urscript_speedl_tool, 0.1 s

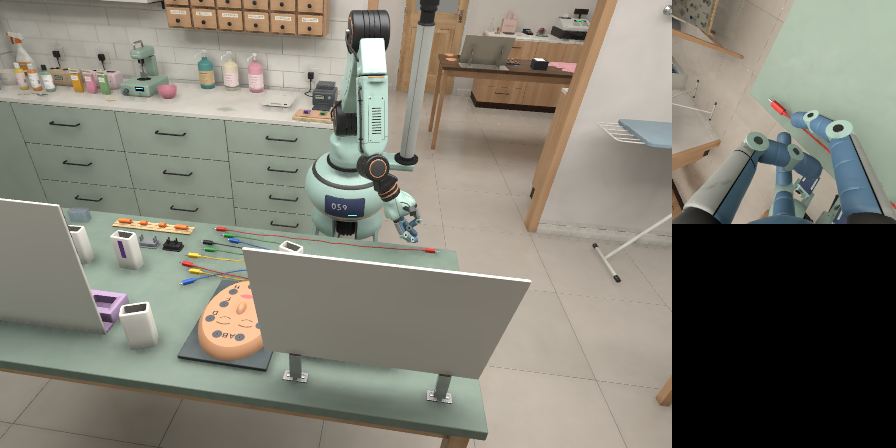R 265 682 1024, 58 81 -8, -80 59 8, 26, tips 0 29 102, 15 9 147, -15 9 146. Base. Camera 755, 2 54 84, 100 -4 0

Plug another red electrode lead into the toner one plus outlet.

speedl(in_tool([-0.021, 0.031, 0.073, 0.14, 0.04, 0.05]), a=5)
rq_move(208)
set_thumb([0.000, 0.000, 0.000])
set_index([0.000, 0.000, 0.000])
set_middle([0.000, 0.000, 0.000])
set_base([0.000, 0.000, 0.00])
